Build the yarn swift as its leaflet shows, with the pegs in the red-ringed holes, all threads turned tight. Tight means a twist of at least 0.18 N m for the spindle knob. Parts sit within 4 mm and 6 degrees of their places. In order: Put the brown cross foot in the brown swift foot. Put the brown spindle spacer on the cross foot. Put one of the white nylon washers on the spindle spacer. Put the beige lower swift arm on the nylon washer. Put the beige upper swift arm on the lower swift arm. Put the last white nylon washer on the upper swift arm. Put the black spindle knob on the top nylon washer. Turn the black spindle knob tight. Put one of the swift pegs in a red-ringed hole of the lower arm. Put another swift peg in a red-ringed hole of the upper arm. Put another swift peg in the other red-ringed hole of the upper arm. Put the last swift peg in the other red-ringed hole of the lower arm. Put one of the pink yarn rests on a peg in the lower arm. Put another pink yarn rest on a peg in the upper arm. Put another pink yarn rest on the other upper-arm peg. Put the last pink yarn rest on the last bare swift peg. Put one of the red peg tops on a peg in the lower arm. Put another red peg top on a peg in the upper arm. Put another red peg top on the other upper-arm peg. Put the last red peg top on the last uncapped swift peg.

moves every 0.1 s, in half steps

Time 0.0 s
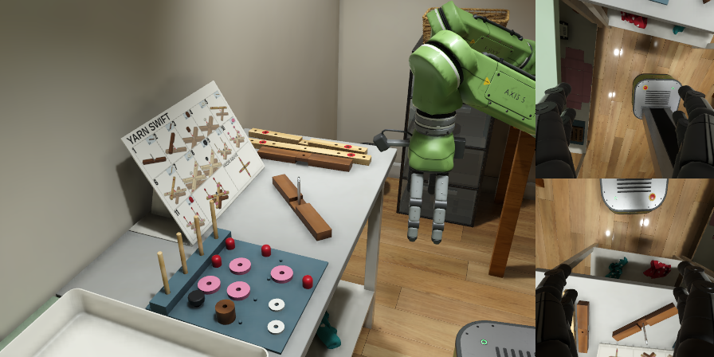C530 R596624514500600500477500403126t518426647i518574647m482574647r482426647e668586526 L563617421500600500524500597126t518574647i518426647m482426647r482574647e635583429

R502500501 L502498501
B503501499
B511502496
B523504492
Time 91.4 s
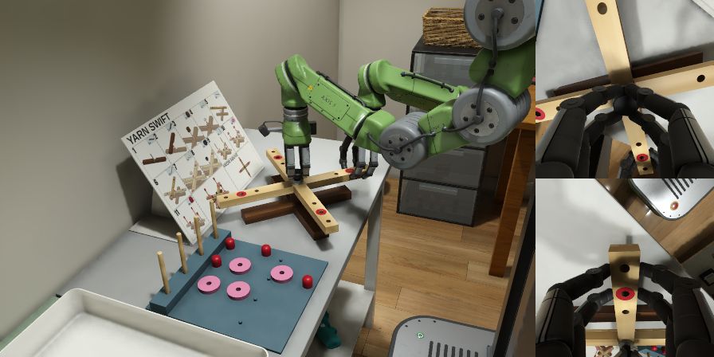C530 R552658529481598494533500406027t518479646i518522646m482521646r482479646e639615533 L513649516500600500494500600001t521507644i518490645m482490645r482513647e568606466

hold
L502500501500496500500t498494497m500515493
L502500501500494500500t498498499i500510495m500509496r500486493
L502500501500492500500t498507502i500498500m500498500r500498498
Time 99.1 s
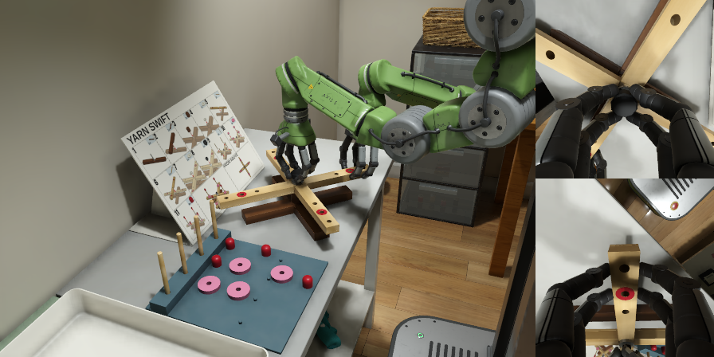C530 R552658529481598494533500406027t519479646i518522646m482521646r482479646e639615533 L514650516500600500432500573012t519513646i518485646m482490645r482509645e569603465

L501500498502604501500
L501500498500598500500
L499500497500562500500
L498500499500524500500i501521490m501514493r501488494
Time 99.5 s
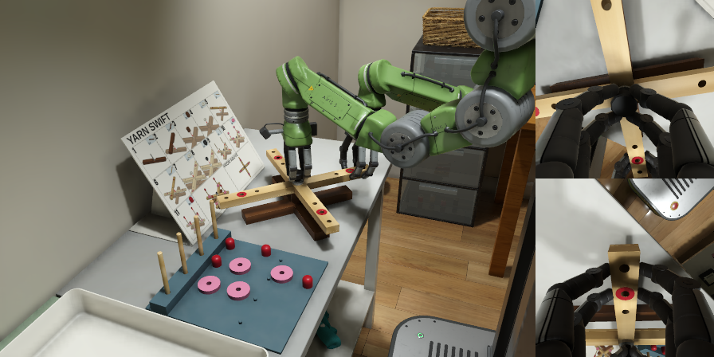C530 R552658529481598494533500406027t519479646i518522646m482521646r482479646e639615533 L514650516500600500487500599012t519513646i518485646m482490645r482509645e569606465

hold
hold
L500500500500496500500t499490496i501516493m501511495r501491496
L500500500500494500500t500497499i500506498m500504499r500497499
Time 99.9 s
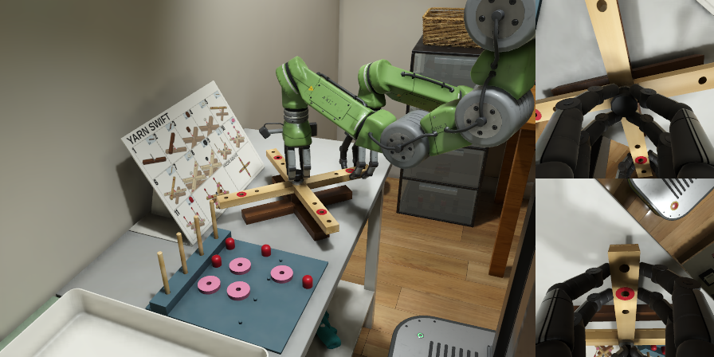C530 R552658529481598494533500406027t519479646i518522646m482521646r482479646e639615533 L514650516500600500491500600012t519513646i518485646m482490645r482509645e569606466

L500500500500490500500t500501500i500499500m500499500r500501500
L500500500500486500500t500501500i500499500m500499500
Rt499512496i501481493m501482493r501517494 L498500499500470500500t500502500i500499500m500499500r500502500
L499500497500450500500t500502500i500498500m500498500r500503500
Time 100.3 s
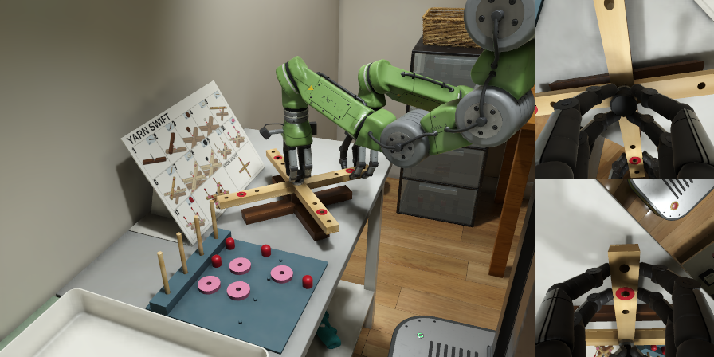C530 R552658529481598494533500406027t518479646i518522646m482521646r482479646e639615533 L514650516500600500480500598016t519515646i518483647m482488646r482510645e569605466

L501500498500424500500t500506500i500495500m500493500r500509501
L501500498500402500500t499506500i500494500m500491501r500511502
L501500498500394500500m500491501r500511502
L501498498500392500500i500499500m500496501r500506501
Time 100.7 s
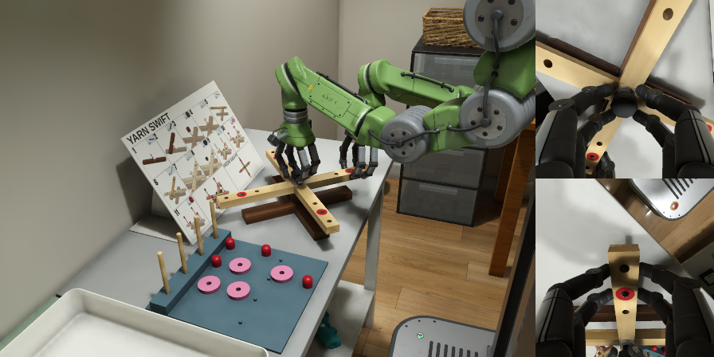C530 R552658530481598494533500406027t518479646i518521646m482521646r482479646e639615533 L514651516501600500432501573026t519520646i518478647m482481646r482518646e569603465

L503498499500394500500i500502500m500499500r500501500
L502498501499394502500t500499500i500502500
L503498499499394502500
L503498499500394500500
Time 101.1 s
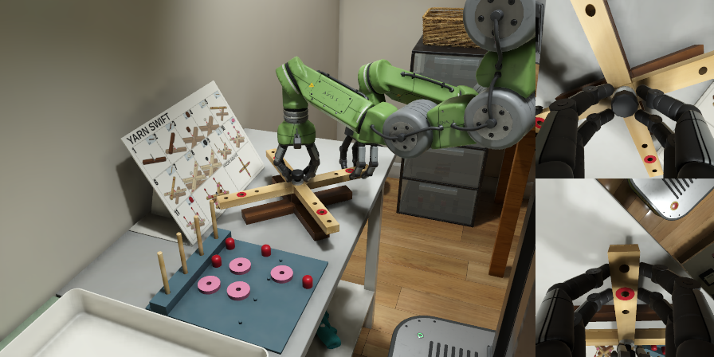C530 R552658529481598494533500406027t518479646i518521646m482521646r482479646e639615533 L514651516500600500400500494026t518521646i518479647m482479646r482522647e570599465

L503498499500394500500
L502498501500394500500
L500498500500394500500e500490500
L501500498500394500500
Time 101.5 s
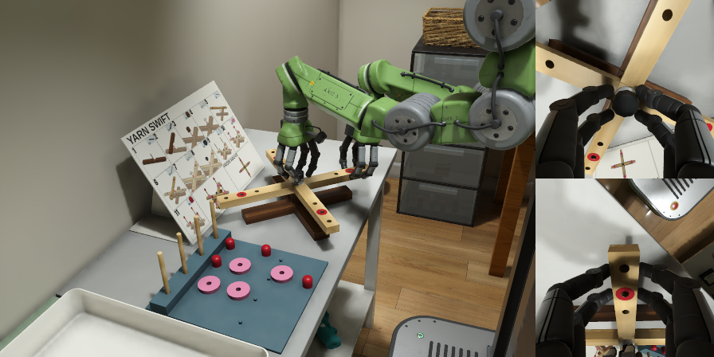C530 R552658529481598494533500406027t518479646i518521646m482521646r482479646e639615533 L514650516500600500433500426026t518520646i518479647m482479646r482521647e570596465

L503500499500394500500
L503498499500394500500
L501498498502394501500
L501498498502394501500
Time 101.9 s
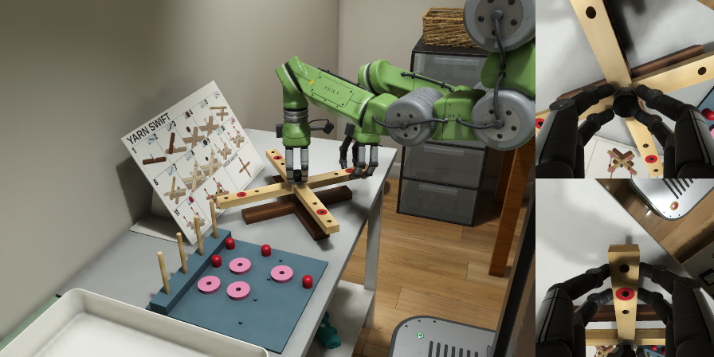C530 R552658530481598494533500406027t518479646i518521646m482521646r482479646e639615533 L514650516500600500505500400026t518520646i518479647m482479646r482521647e570593464

L503498499500394500500
L503498499500394500500
L503498499500394500500
L503498499500394500500e499490502
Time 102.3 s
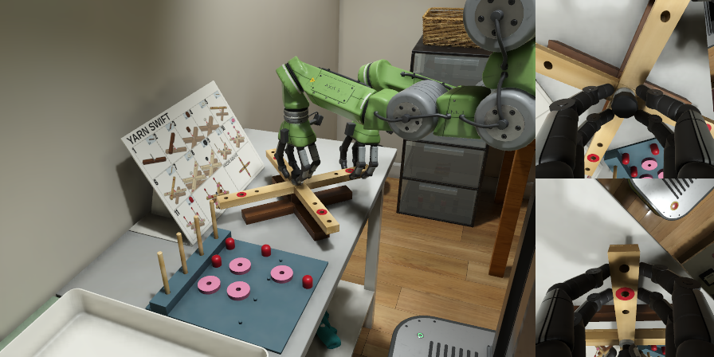C530 R552658529481598494533500406027t518479646i518521646m482521646r482479646e639615533 L514650516500600500574500433026t518520646i518479647m482479646r482521647e571589464

L503498499500394500500
L503498499500394500500
L501498498500394500500
L501498498500394500500
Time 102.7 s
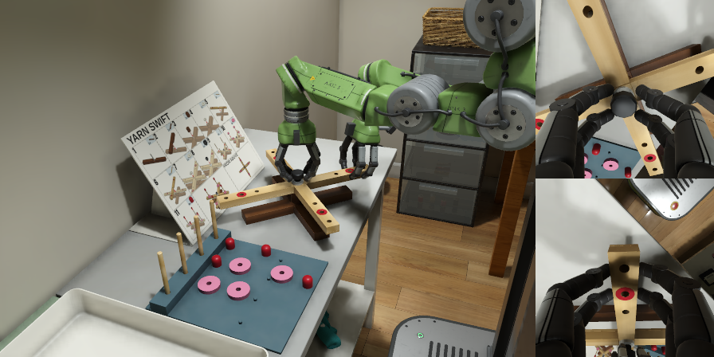C530 R552658529481598494533500406027t518479646i518521646m482521646r482479646e639615533 L514650516500600500600500504026t518520646i518479647m482479646r482521647e571586464

Re500498500 L502498501500394500500e499500502
L502498501500394500500
L503498499500394500500e500502500
L501498498500394500500
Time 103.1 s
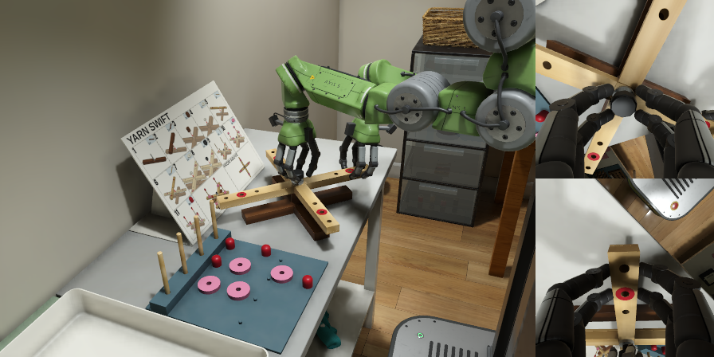C530 R552658530481598494533500406027t518479646i518521646m482521646r482479646e639615533 L514650516500600500568500573026t518520646i518479647m482479646r482521647e570586464

L501500498500394500500
L503498499499402502500
L503498499499438502500
L502498501500476500500
